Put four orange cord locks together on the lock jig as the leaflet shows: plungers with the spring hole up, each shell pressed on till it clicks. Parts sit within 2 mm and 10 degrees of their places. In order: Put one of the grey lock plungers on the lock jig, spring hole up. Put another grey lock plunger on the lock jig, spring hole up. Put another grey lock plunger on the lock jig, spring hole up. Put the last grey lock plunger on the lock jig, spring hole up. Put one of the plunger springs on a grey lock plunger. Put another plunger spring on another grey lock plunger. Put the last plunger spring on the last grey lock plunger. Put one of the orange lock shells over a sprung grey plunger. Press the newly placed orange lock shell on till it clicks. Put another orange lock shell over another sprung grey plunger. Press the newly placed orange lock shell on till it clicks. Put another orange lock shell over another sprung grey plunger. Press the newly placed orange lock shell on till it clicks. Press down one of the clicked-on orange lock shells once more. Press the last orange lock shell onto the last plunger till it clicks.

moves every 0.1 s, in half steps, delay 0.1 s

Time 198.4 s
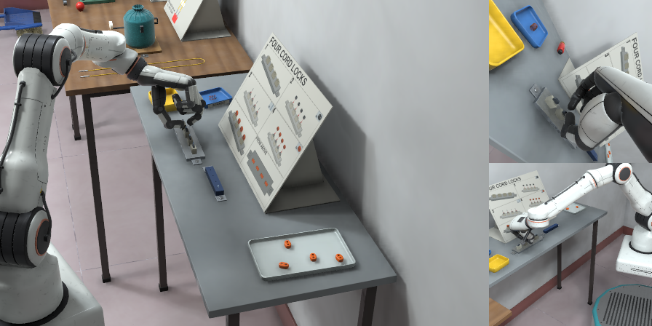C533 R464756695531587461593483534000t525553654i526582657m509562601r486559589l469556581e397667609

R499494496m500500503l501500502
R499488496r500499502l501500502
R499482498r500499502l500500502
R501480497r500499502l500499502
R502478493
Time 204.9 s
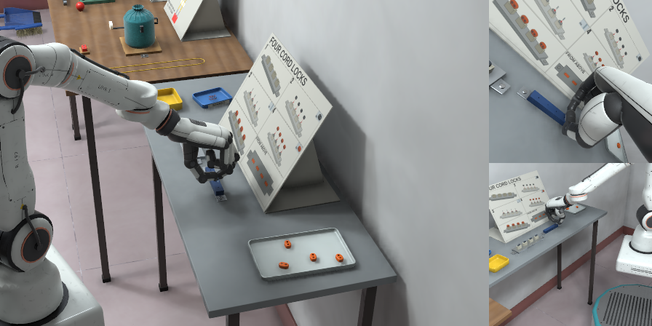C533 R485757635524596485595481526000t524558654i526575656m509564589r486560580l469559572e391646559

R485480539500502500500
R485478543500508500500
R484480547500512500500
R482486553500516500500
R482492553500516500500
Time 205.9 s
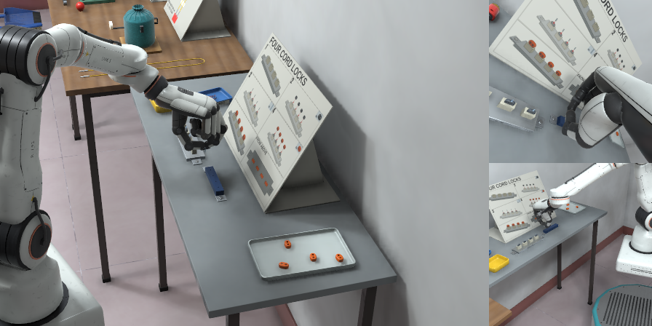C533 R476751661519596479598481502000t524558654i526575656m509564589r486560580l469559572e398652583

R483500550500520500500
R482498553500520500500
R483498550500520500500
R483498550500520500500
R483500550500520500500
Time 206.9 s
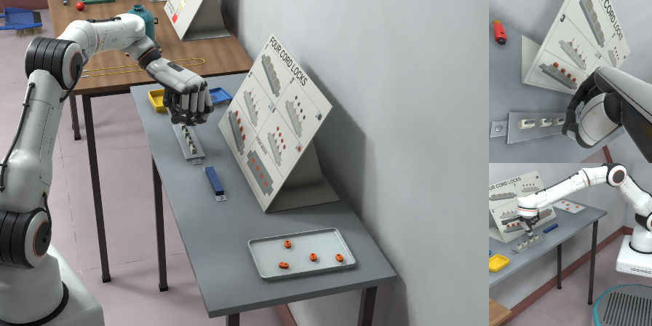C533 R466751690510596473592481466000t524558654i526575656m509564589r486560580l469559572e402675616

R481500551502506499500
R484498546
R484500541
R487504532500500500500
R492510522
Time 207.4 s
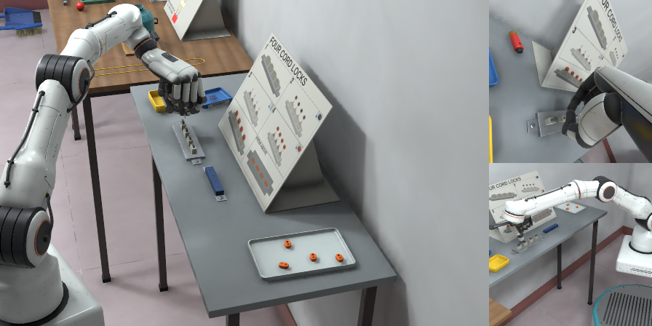C533 R461752703510596473591480463000t524558654i526575656m509564589r486560580l469559572e401690627

R497510509
R500506500
hold
R501498497
R499498498
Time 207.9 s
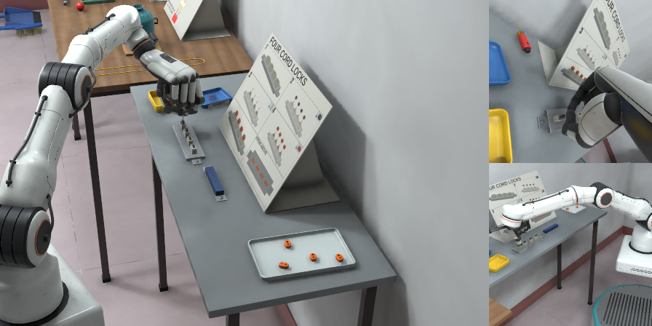C533 R460754705510596473591480462000t524558654i526575656m509564589r486560580l469559572e401692629

hold
hold
R501496497500494500500
R501498496500486500500
R499498496502478499500
R497496497502470499500
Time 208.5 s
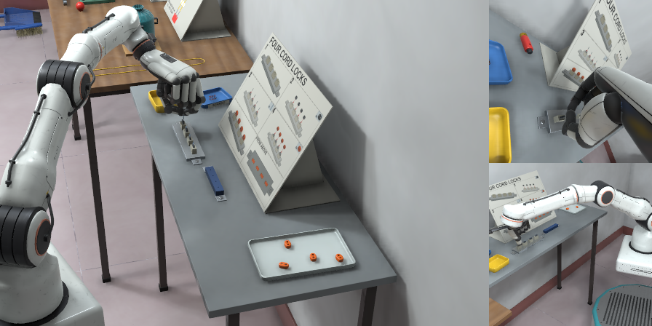C533 R461754705511596473593480469000t524558654i526575656m509564589r486560580l469559572e400686625

R499494496503462501500
R499496496503458501500
R498496494502454499500
R496498495502454499500
R497498497503460501500
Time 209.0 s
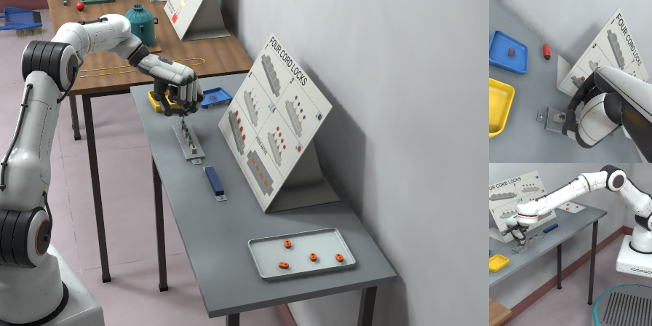C533 R461754705520596479598481505000t524558654i526575656m509564589r486560580l469559572e397669612

R499496496503466501500
R499496496502476499500t502511495r500501499
R499496496502484499500
R499498498502490499500
hold
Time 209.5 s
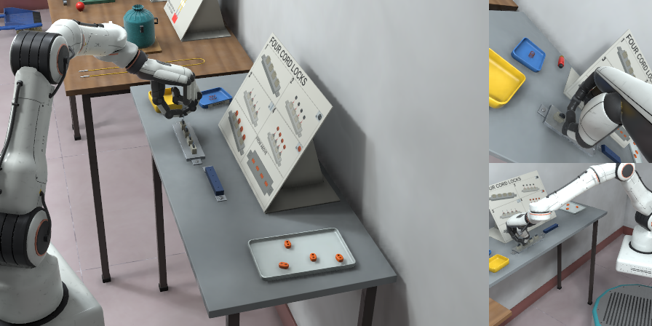C533 R461754705524596485594481529000t525558654i526575656m509564589r486561579l469559572e396663604

hold
R501496496505502503500
R501498496510502505500
R501498496513500508500
R498500494518500509500
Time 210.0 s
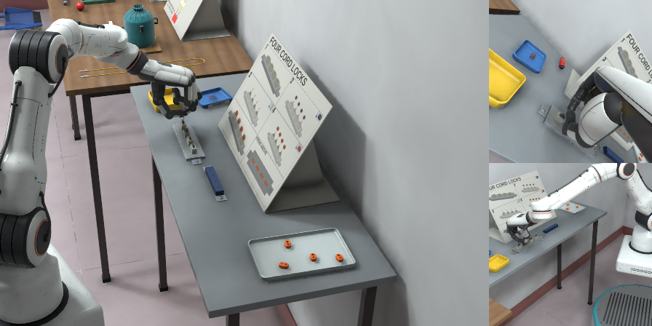C533 R461754705522597490594482528000t525558654i526575656m509564589r486561579l469559572e397661602

R498500494518500509500
R499500496515500508500
R501498496511500507500
R501498496508500504500
hold
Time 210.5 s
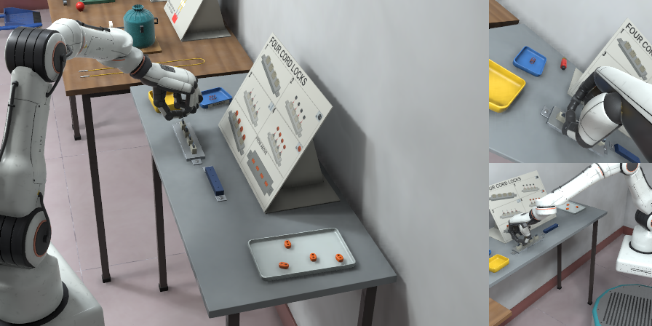C533 R461755705515599502595485526000t525558654i526575656m509564589r486561579l469559572e397658596

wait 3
R499498498
hold
R499500498
hold
R499500498
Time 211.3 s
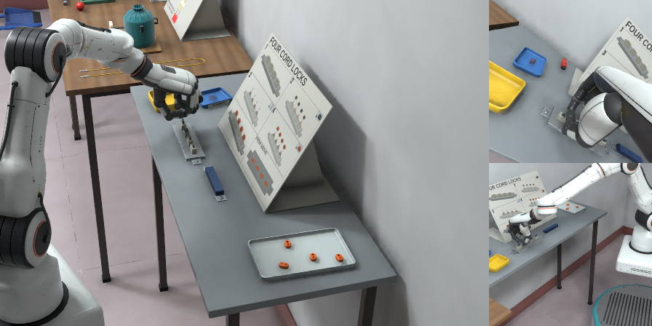C533 R461755705515599503595485526000t525558654i526575656m509564589r486561579l469559572e397658596

R499500498
hold
hold
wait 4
R501500497
hold
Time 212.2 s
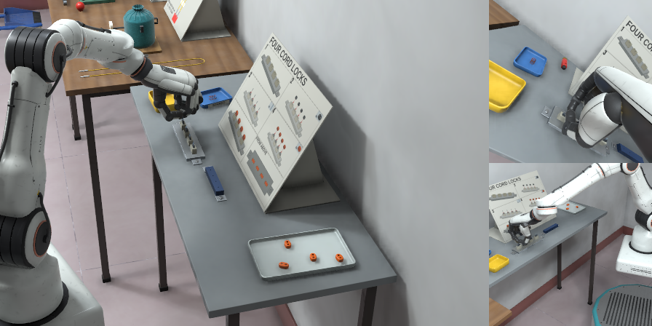C533 R461756705515599503595485526000t525558654i526575656m509564589r486561579l469559572e397658597

hold
hold
hold
hold
R499498496
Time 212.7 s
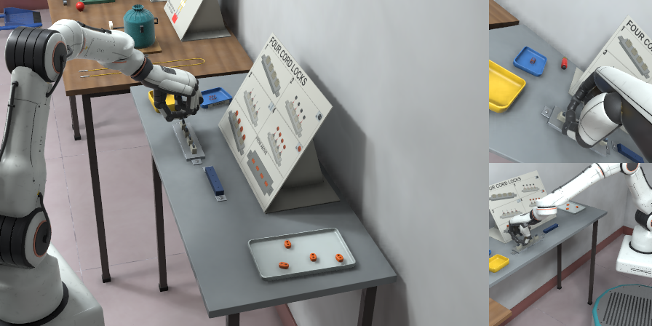C533 R461756705515599503595485526000t525559654i526575656m509564589r486561579l469559572e397658597

hold
hold
R499500498
hold
hold
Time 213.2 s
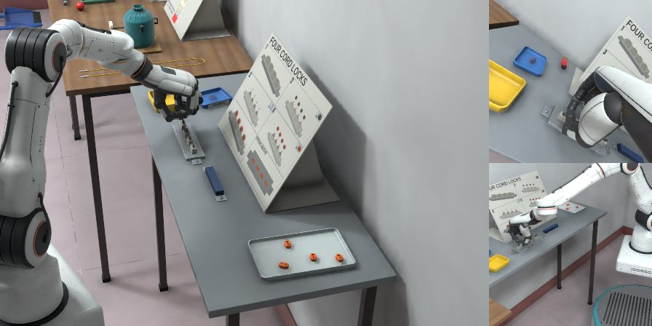C533 R461756705515599503595485526000t525559654i526575656m509564589r486561579l469559572e397658597

hold
Rt501506497i501494497
Rt500501500i500499500
Rt500499500i500501500
Rt500493500i499506500m500497505r500498506l501498505
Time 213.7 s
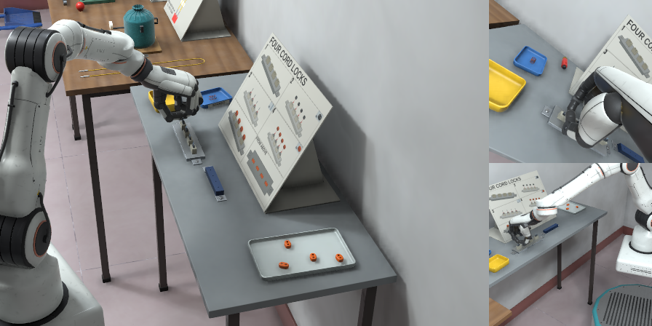C533 R461756705515599503595485526000t524558655i526576657m509564589r486561579l469559572e397658597

Rt500487502i499511500m500499505r500498505l500498504
Rt500488500i499511500m499499511r500497509l501497508
Rr500500505l500499505
Ri499503500m500500504r499500505l500500504
Rm500500503r500500503l501500502
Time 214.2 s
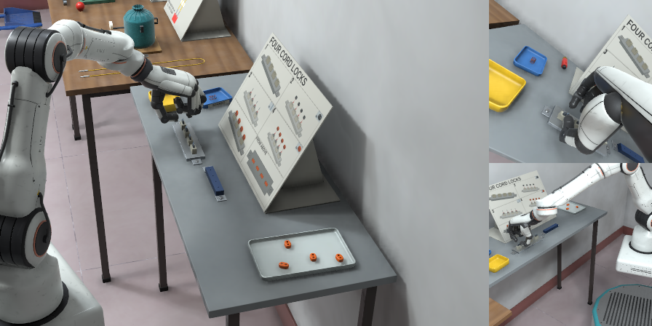C533 R461756705515599503595485526009t524545655i525588657m509562601r486558589l469556581e397658597

Rm500500503r500500503l501500502
Rr500500502l501500502
Rm500500503r500499502l500500502
R499496498l500499502
R499494498r500499501
R499488498
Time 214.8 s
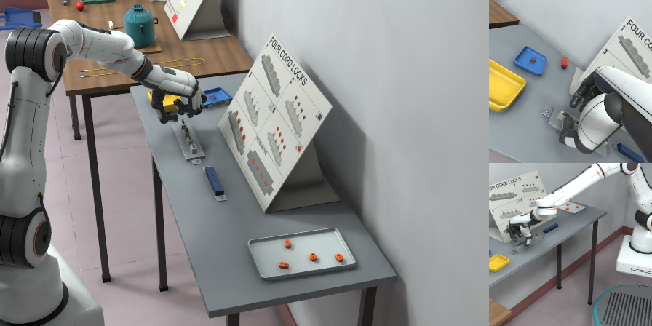C533 R461756705515599503595485526010t524544655i525589657m509561605r486557593l469556585e397658597

R499482498l501500500
R499478498
R499476498
R502476493
R505478484
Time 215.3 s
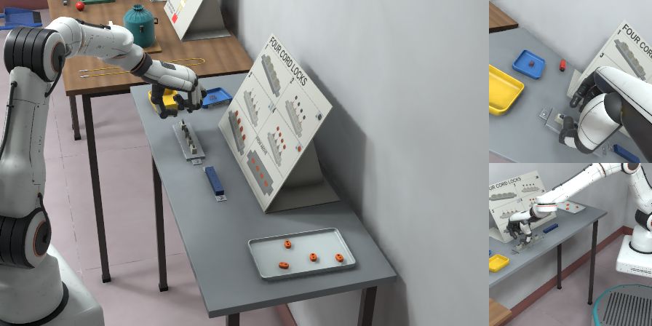C533 R461751705515599503595485526010t524544655i525589657m509561605r486557594l470555585e397657595

R513482462498502501500
R526486434498506501500
R539492409501508502500
R545496390501510504500
R547498383499512504500
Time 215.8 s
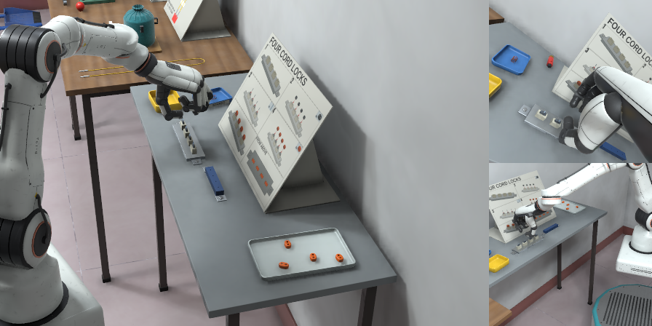C533 R467748689514599503596486522010t524544655i525589657m509561605r486557594l470555585e397651582

R547498383497512503500
R549498382497512503500
R549498380499514503500
R549498382499516503500
R549496380497516503500
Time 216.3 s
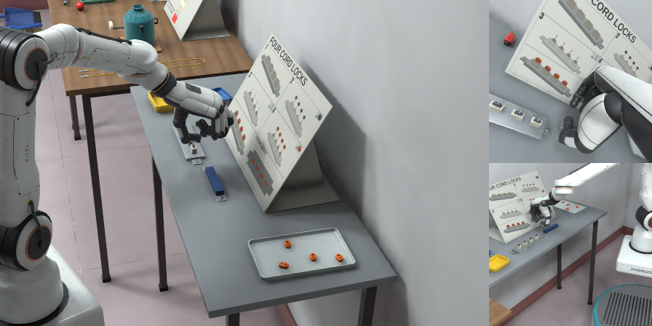C533 R480748658511599502599489511010t524544655i525589657m509561605r486557594l470555585e393646564

R549498380497516503500
R550498384499516503500
R549498382499516503500
R549498382497516503500
R549498382497516503500
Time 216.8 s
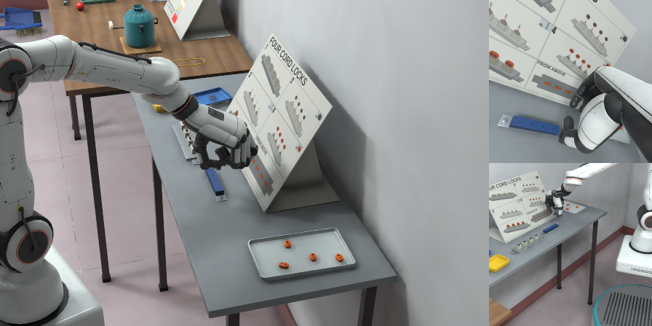C533 R494748626507600500600493497010t524544655i525589657m509561605r486557594l470555585e388645554

R549498382499516503500
R549498382499516503500
R549498382499516503500
R548498385499514503500
R550498380498514501500
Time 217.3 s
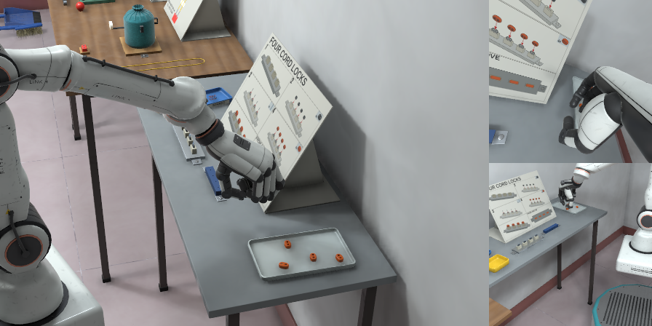C533 R507748594503600501599498483010t524544655i525589657m509561605r486557594l470555585e386645552

R551502382496514501500
R549506382496514501500
R543520401498510501500
R530544427498508501500
R518550458497506499500
